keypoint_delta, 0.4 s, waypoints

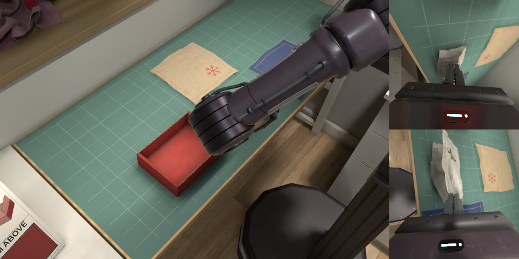R 335 898 927, -62 78 -10, -63 -41 66, 3. L 200 898 771, 0 79 61, -66 -46 59, 2. Base. Camera 979, 2 79 61, 100 -3 0

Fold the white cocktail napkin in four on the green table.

R482450523521498451511502457 L464451504554503490550493494 B500501500
